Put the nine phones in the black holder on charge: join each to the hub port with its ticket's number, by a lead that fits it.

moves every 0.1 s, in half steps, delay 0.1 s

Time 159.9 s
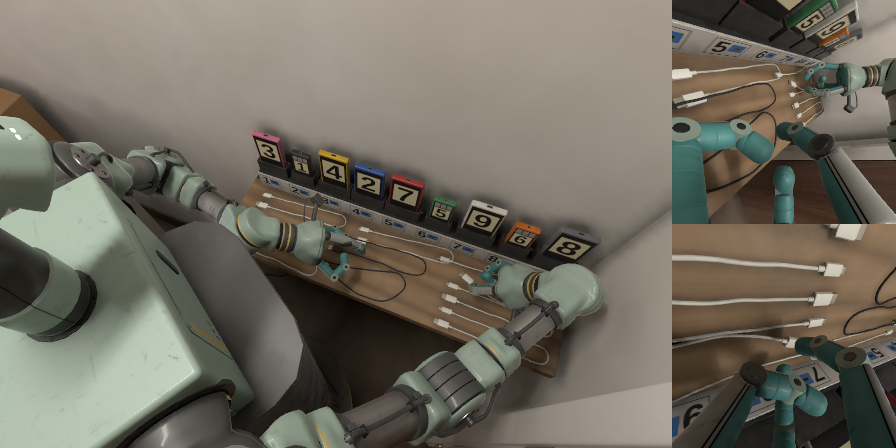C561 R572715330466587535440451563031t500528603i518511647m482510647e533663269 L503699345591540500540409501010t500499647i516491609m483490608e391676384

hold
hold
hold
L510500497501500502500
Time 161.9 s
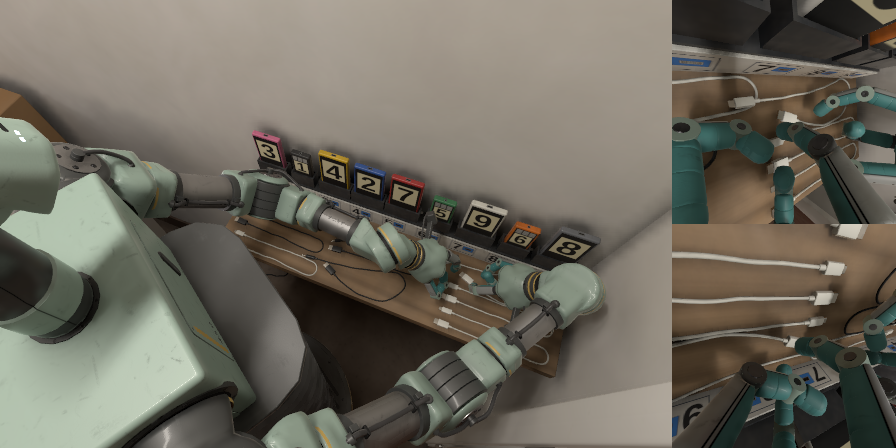C561 R572715330466587535440451563031t500528603i518511647m482510647e533662269 L556713339568573511572431511010t500499647i516491609m483490608e453672364

hold
hold
hold
hold
L496498502e500502496
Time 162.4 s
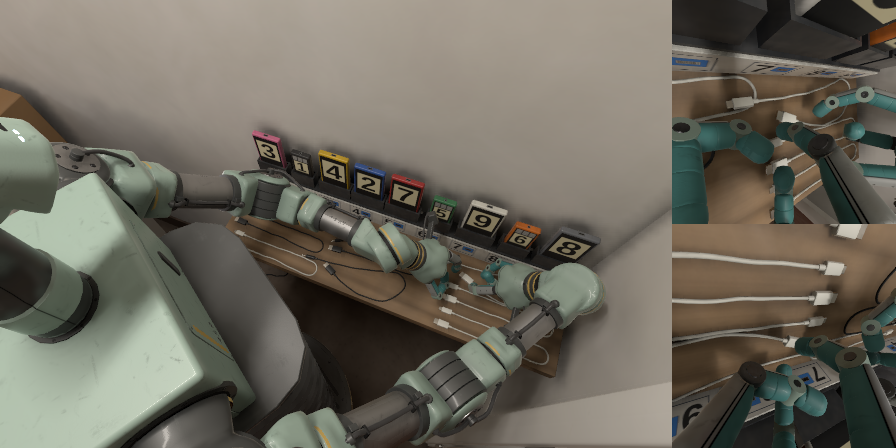C561 R572715330466587535440451563031t500528603i518511647m482510647e533662269 L556713339568573511572431511010t500499647i516491609m483490608e453672364

L495496503
hold
hold
hold
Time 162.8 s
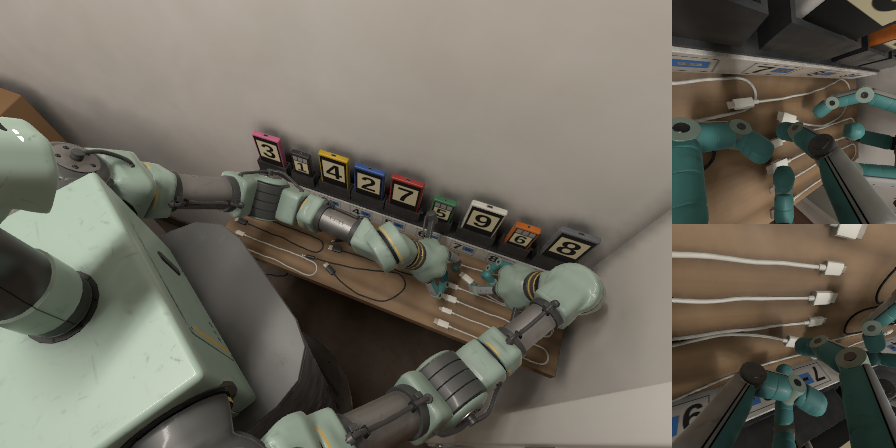C561 R572715330466587535440451563031t500528603i518511647m482510647e533662269 L556712339568573511572431511010t500499647i516491609m483490608e452672364

hold
R497500495 L502502499
R498504492 L507508501
R501512484 L516516501
R502518481 L522522500499500503500
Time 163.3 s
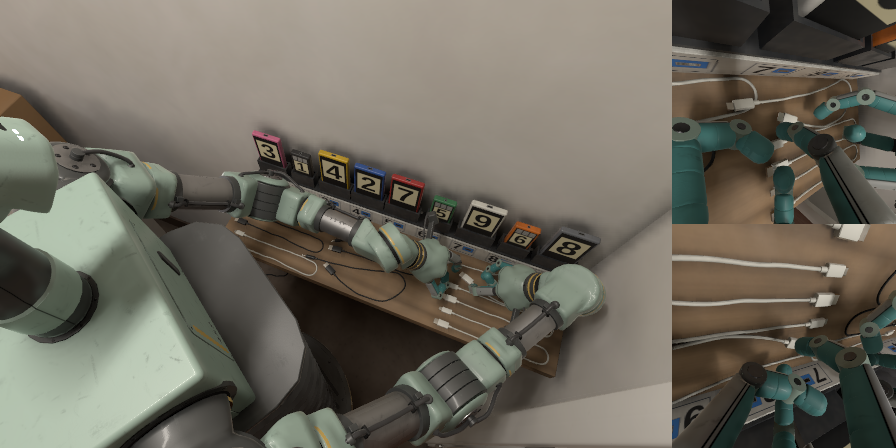C561 R572716329466587535440451563031t500528603i518511647m482510647e533662269 L557714339568573511572431511010t500499647i516491609m483490608e453672363

R502522481 L522526500
R502522486 L520524499
R499518494 L510520502
R498512501 L502516504
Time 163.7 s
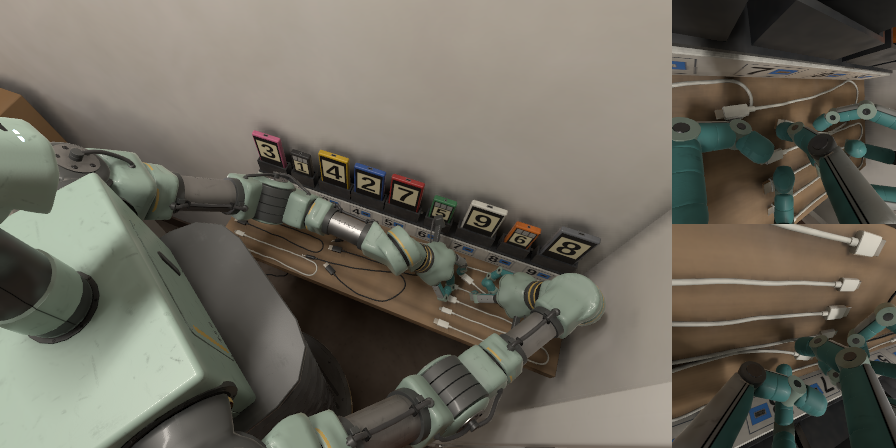C561 R573720327466587535440451563031t500528603i518511647m482510647e534662268 L560719339567574511573432512010t500499647i516491609m483490608e456671361

R495504509 L495512504
R494500514 L493508503
R490496516 L495504503
R485496516 L495504503t500501500
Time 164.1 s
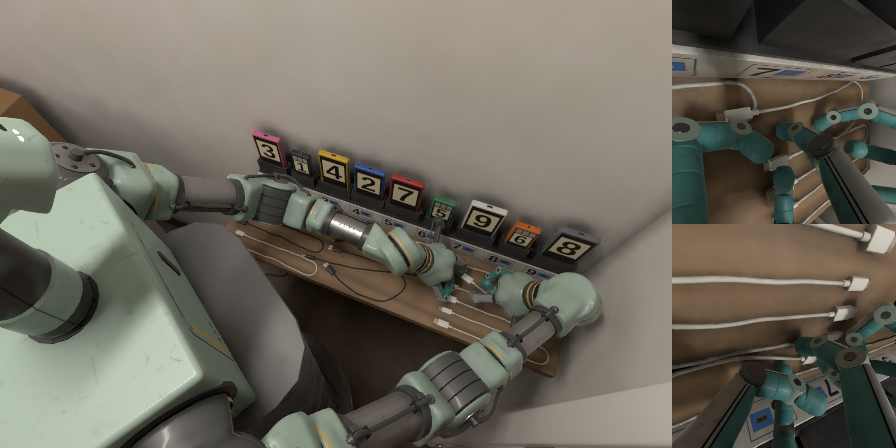C561 R573722329466587535440451563031t500528603i518511647m482510647e534661270 L560720340567574511573432512010t500500647i516491609m483490608e456671361

R484494517
R483496515
R486496511 Lt500499500
R488496508
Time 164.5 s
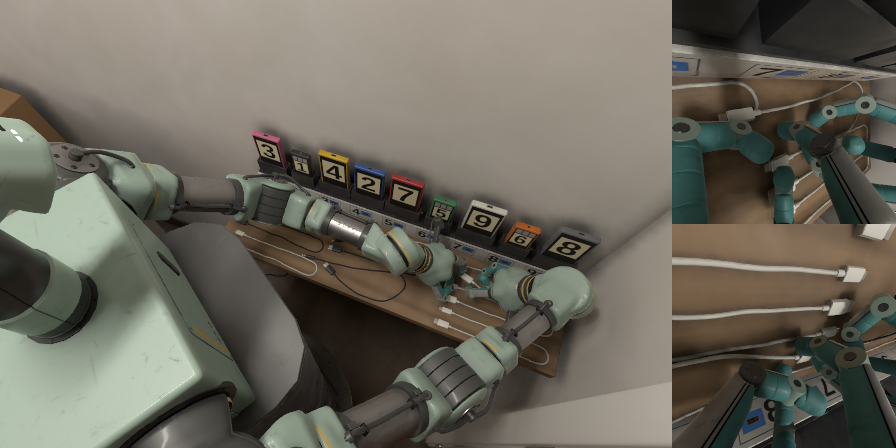C561 R571722331466587535440451563031t500528603i518511647m482510647e533662271 L560720340567573511573432512010t500501647i516491609m483490608e456671361

hold
R494496501
Lt500498499
hold
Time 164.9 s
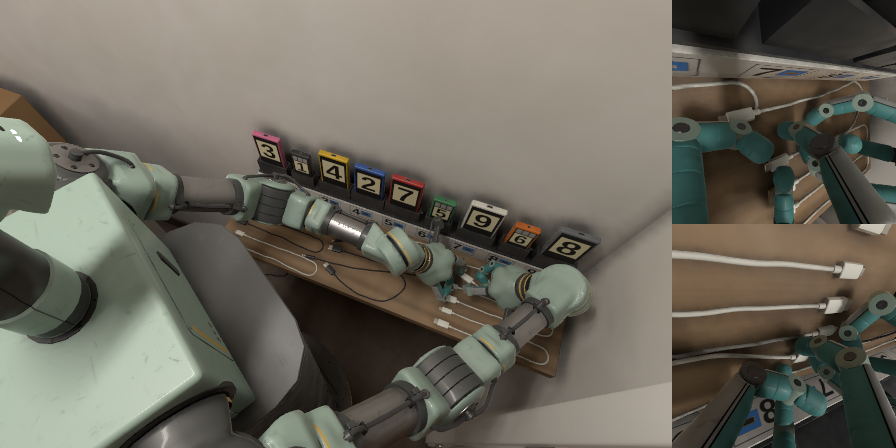C561 R571721332466587535440451563031t500528603i518511647m482510647e532662271 L560720340567573511572432512010t500501647i516491609m483490608e456671361

hold
hold
Lt500498499
R496496497
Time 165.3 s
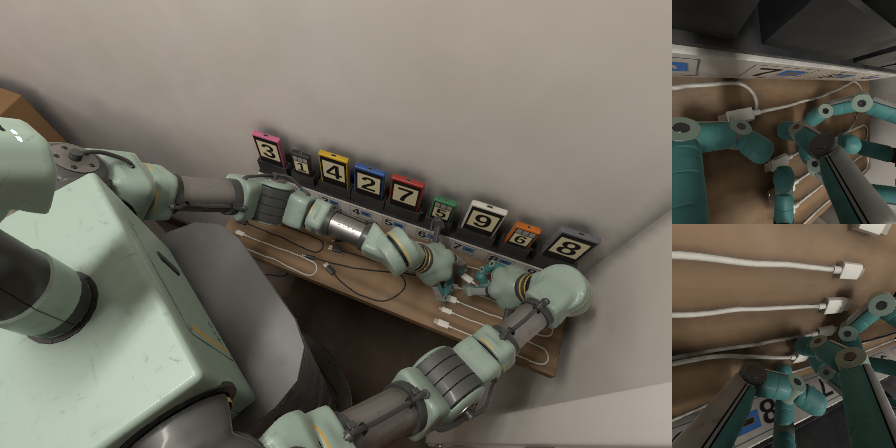C561 R570721332466587535440451563031t500528603i518511647m482510647e532662271 L560720340567573511572432512010t500501647i516491609m483490608e456671361

hold
hold
Lt500497499
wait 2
R496496500
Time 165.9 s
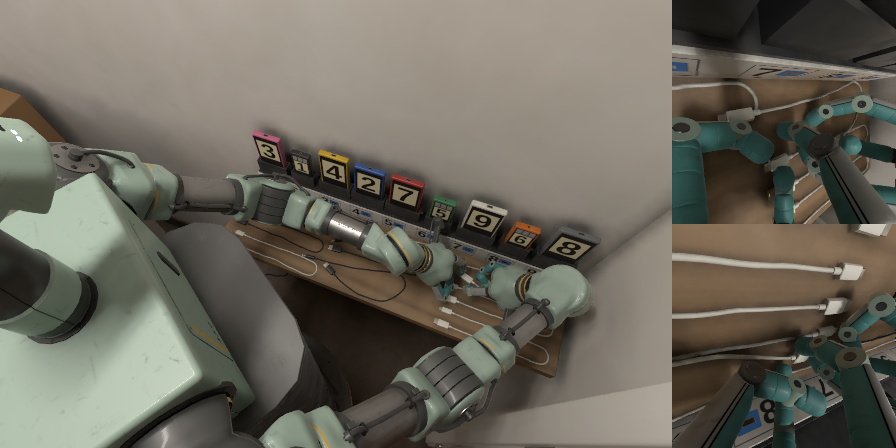C561 R571721331466587535440451563031t500528603i518511647m482510647e532662271 L560720340567573511572432512010t500500647i516491609m483490608e456671361

R495496503 Lt500497498
hold
hold
hold
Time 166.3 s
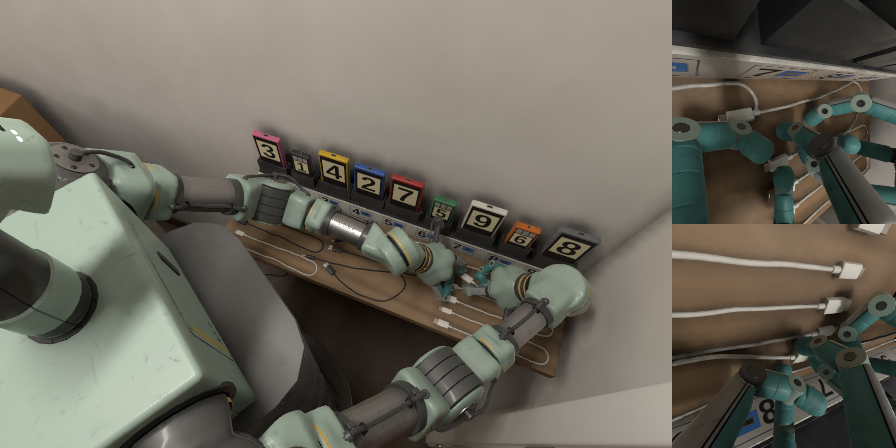C561 R570722332466587535440451563031t500528603i518511647m482510647e532662271 L560720340567573511572432512010t500499646i516491609m483490608e456671361

hold
Ri495497500m505497500 Lt500499499
Ri488493494m512493494
Ri488493494m512493494
Ri488493493m512493493 Lt500499500
Ri489493492m511494492
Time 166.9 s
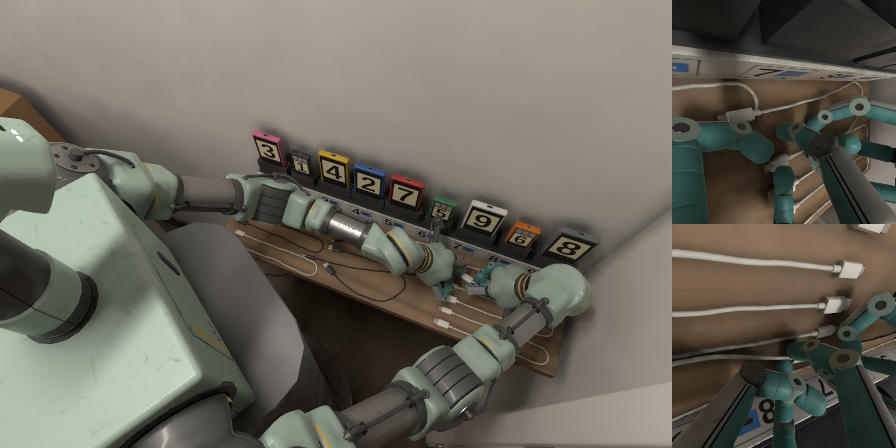C561 R570722332466587535440451563016t500528603i508505643m492504643e532662271 L560720340567573511572432512010t500500646i516491609m483490608e456671361

Ri489494492m512494492
Rm511496493
Rt500499497i490498495m510498495
Rm509499495
